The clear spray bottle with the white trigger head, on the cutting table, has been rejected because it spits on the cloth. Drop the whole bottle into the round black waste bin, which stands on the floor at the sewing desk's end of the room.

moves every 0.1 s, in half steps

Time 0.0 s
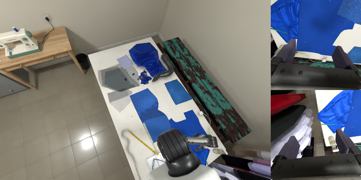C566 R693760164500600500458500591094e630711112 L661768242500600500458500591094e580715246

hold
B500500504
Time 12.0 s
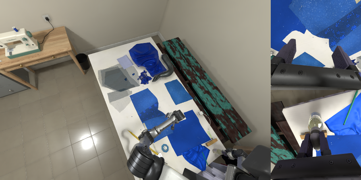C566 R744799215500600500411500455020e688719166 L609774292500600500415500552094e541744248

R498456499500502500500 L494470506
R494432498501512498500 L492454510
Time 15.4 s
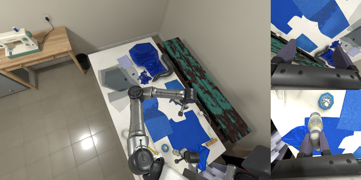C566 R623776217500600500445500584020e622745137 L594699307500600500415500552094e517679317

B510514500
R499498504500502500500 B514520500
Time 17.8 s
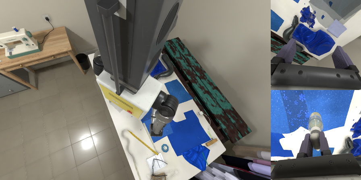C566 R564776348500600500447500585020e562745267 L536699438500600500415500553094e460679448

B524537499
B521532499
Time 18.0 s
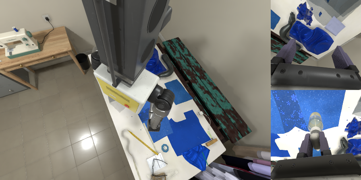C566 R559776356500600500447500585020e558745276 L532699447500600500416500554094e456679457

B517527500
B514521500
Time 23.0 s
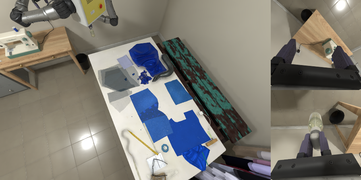C566 R373776590500600500418501443020e453745592 L284699558500600500451500413094e278679481

B554461566
B549460565
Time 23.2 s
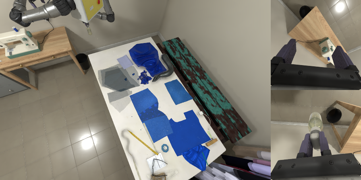C566 R362776599500600501424500435020e441745609 L276699559500600500460500409094e277679481

B545460564
B540461562
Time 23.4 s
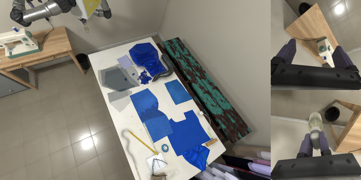C566 R352776607500600501430501429020e430745624 L270699559500600500468500405094e279679482

B537461560
B533462559
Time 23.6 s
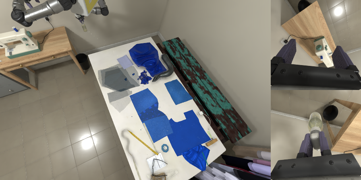C566 R343776613500600500437500423020e419745637 L266699558500600500477500403094e281679482

B529463557
B525465555
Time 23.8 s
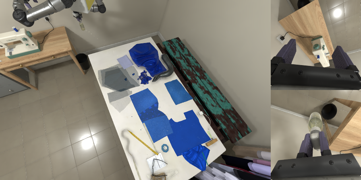C566 R335776618500600501443500418020e409745648 L263699557500600500485500401094e284679482

B522466552
B519469550
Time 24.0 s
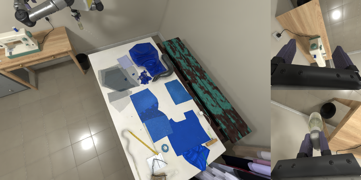C566 R328776622500600500450500414020e400745657 L261699555500600500492500400094e288679482

B516471548
B514473546
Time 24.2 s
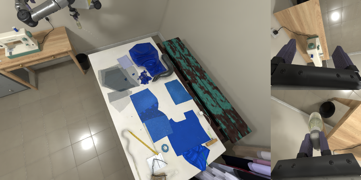C566 R323776624500600500456500410020e392745665 L260699553500600500499500400094e292679482

B512475543
B510477540
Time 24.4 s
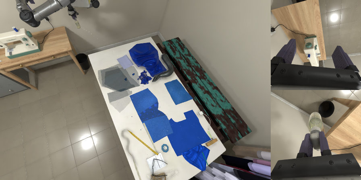C566 R318776626500600501461500408020e385745671 L260699551500600500506500400094e297679482

B508479537
B506481535
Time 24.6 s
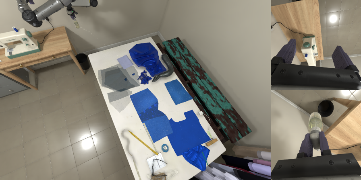C566 R315776627500600500467500406020e378745675 L261699549500600500511500401094e301679482

B505483532
B505486529
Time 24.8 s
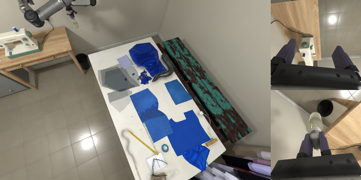C566 R312776628500600500471500404020e374745679 L262699547500600500516500401094e305679483

B504488526
B502489523
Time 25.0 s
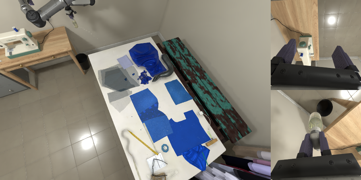C566 R309776627500600500475500403020e369745681 L263699545500600500519500402094e308679482

B502490520
B502492518
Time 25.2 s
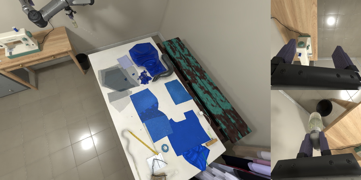C566 R309776628500600500478500403020e366745683 L264699544500600500522500403094e311679482

B502494514
B501496511
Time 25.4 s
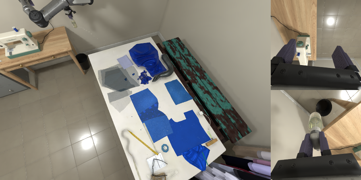C566 R307776627500600500480500402020e364745684 L265699543500600500525500403094e313679482

B500497508
B500498505
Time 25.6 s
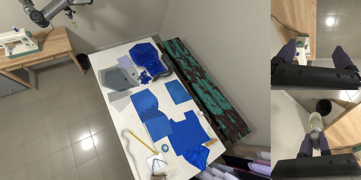C566 R307776627500600500481500402020e363745685 L265699542500600500526500403094e315679482

hold
hold
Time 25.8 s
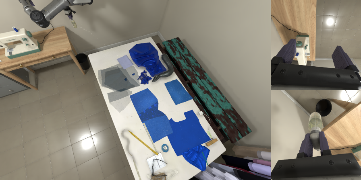C566 R307776627500600500481500402020e362745685 L265699542500600500526500403094e315679482

hold
hold
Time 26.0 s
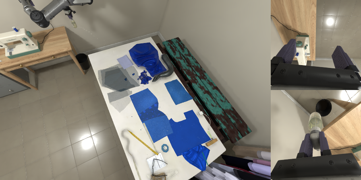C566 R307776627500600500481500402020e362745685 L266699542500600500526500403094e315679482

hold
R500500500
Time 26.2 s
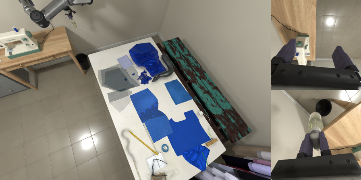C566 R307776627500600500481500402020e362745685 L266699542500600500526500403094e315679482

R500506500e500506500 L500506500e500506500
R500514500e500516500 L500516500e500516500
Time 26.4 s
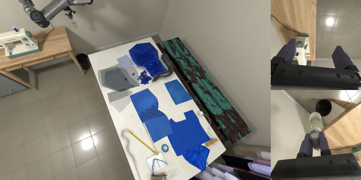C566 R307776627500600500481500402020e362746685 L265699542500600500526500403094e315679482

R500524500e500526500 L500526500e500526500
R500532500e500536500 L500534500e500534500
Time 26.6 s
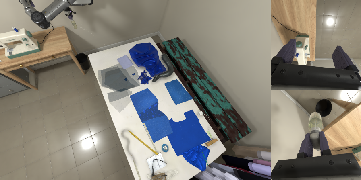C566 R307779627500600500481500402020e362748685 L266702542500600500526500403094e315682482

R500540500e500542500 L500542500e500542500
R500550500e500544500 L500550500e502548501
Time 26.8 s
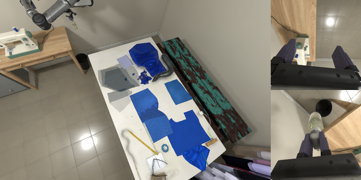C566 R307783627500600500481500402020e362752685 L265706542500600500526500403094e315686482

R500554500e502542501 L500554500e503550499
R500548500e502542501 L500550500e502546501
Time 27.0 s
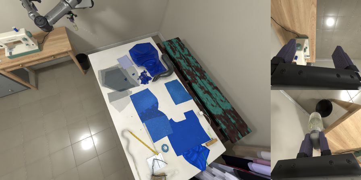C566 R307789627500600500481500402020e363757685 L265712542500600500526500403094e315691482

R500542500e500542500 L500544500e500542500
R500540500e500542500 L500540500e500540500
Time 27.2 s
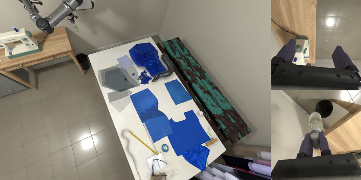C566 R307793627500600500481500402020e363761685 L266717542500600500526500403094e316696482

R500540500e500542500 L500540500e500540500
R500542500e500542500 L500542500e500542500
